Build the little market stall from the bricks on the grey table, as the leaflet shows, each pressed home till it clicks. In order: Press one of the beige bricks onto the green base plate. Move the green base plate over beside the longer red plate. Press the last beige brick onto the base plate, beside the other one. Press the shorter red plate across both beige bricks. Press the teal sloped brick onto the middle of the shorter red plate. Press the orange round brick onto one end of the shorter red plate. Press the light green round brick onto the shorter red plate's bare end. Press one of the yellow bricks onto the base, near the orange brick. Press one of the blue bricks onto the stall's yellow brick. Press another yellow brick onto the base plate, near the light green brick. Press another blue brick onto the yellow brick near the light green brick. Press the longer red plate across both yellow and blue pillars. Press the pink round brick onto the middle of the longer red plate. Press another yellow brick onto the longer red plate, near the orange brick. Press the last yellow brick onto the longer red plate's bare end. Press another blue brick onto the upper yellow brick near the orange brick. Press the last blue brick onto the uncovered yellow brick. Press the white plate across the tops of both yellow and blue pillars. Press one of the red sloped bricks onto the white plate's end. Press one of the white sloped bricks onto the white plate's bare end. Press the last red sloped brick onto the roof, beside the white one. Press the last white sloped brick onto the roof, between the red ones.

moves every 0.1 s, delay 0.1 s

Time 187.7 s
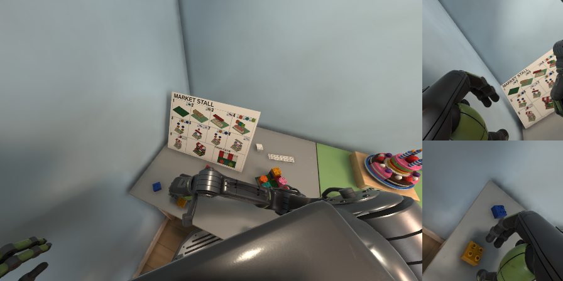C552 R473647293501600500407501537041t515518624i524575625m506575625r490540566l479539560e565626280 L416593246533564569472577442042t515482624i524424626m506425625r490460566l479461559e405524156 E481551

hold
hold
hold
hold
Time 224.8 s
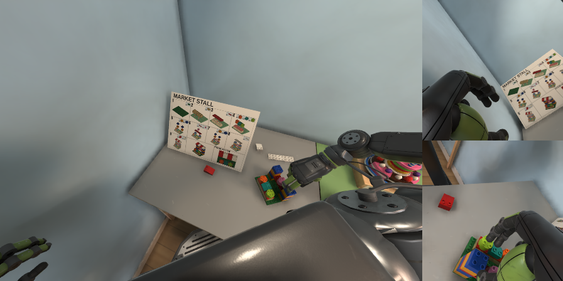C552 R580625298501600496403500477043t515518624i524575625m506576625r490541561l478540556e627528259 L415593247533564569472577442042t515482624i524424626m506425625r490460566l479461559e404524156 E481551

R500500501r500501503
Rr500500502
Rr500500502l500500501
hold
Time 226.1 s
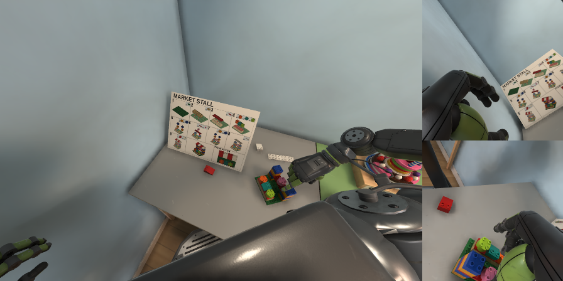C552 R580625298501600496403500477070t515488623i515603625m506543576r490540566l479539560e627528259 L415593247533564569472577442042t515482624i524424626m506425625r490460566l479461559e404524156 E481551

hold
hold
R500500503500498500500t500503501i500498501
R502503511500493500500t500512502i500483500
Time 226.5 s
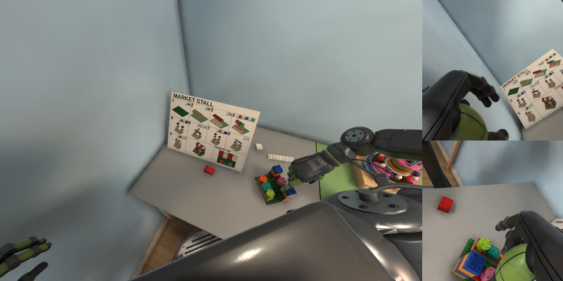C552 R580625298501600496403500476071t515488623i515606624m506543575r490540566l479539560e627529260 L415593247533564569472577442042t515482624i524424626m506425625r490460566l479461559e404524156 E481551

R505506522501486500500t500511501i500482498
R509510533501479500500t500512500i500486496
R511513541501473500500t500508496i501487483
R512516544501471500500t500510490i501489485
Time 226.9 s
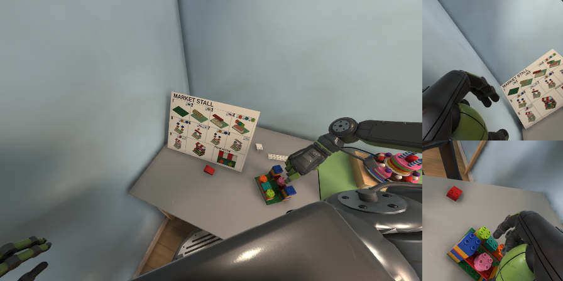C552 R584629311501600498414500448045t515503624i515583619m506543575r490540566l479539560e627542272 L415593247533564569472577442042t515482624i524424626m506425625r490460566l479461559e404524156 E481551

R512519545501471500500t501512483i501491489
R512523545501470500500t501510486i500498497
R512526544502470500500t500507494i500498499
R511528542502471500500t499504502i501493498m500500498r500500499l500500499
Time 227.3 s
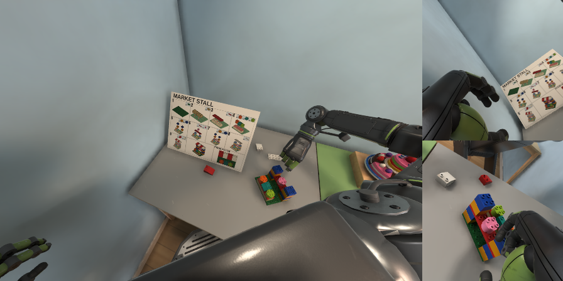C552 R589638327500600498440499420029t516515608i516575608m506543575r490540566l479539560e623559285 L415593246533564569472577442042t515482624i524424626m506425625r490460566l479461559e404524156 E481551

R510528538501472499500t500501499i500499500m500500499r500500501l501500500
R508526533501474499500t500502498i500497500r500500499
R506523527502478500500t501510495i501492498m500500498r500500498l500500498
R505519520502487499500t501501498i500502500m500500501r500500501l499500500
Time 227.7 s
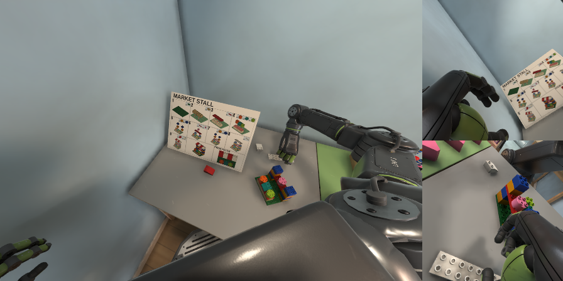C552 R593651343499600499479499402021t516520607i517570607m506543573r490540565l479539559e607577302 L415593246533564569472577442042t515482624i524424626m506425625r490460566l479461559e404524156 E481551

R504515514t500499499r500500501l500500501
R503509508t500496500i499507502
hold
R500499501500500500500
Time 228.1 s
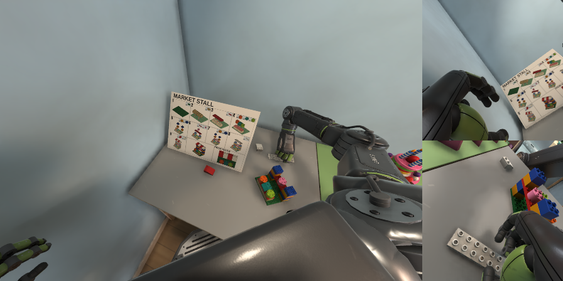C552 R594655347500600500483500401024t516520606i517574608m506543574r490540566l479539560e602580306 L415593246533564569472577442042t515482624i524424626m506425625r490460566l479461559e404524156 E481551

R499499500
hold
hold
hold
R501500500
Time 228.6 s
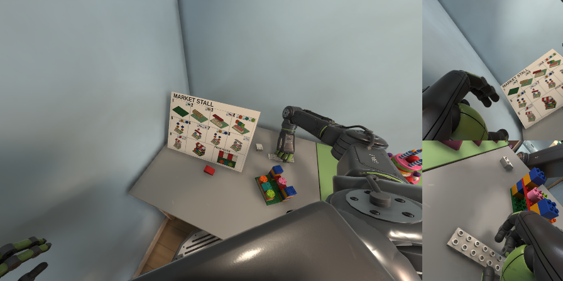C552 R594655347500600500483500401024t516519606i516574608m506543574r490540566l479539560e602580306 L415593246533564569472577442042t515482624i524424626m506425625r490460566l479461559e404524156 E481551

hold
hold
hold
R498505499
R498511499
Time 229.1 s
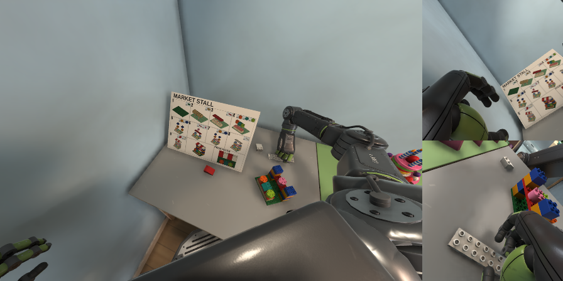C552 R595656347500600500483500401024t516519606i516574608m506543574r490540566l479539560e602581306 L415593246533564569472577442042t515482624i524424626m506425625r490460566l479461559e404524156 E481551

R499513499500501500500
R499511500
R499506500
hold
